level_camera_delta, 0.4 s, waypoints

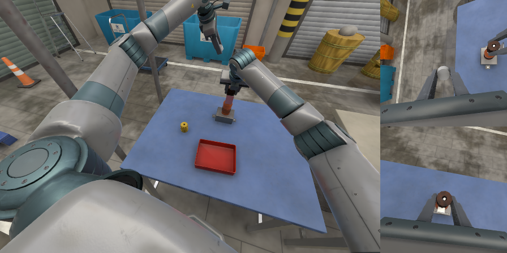R 217 442 612, 14 85 51, 97 -1 -26, 39. L 151 286 772, 46 83 32, -7 40 -92, 36. Base. Camera 647, 0 77 64, 100 0 0

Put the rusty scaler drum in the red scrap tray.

R491423475501497500490 L499499499500500500464 B500500500
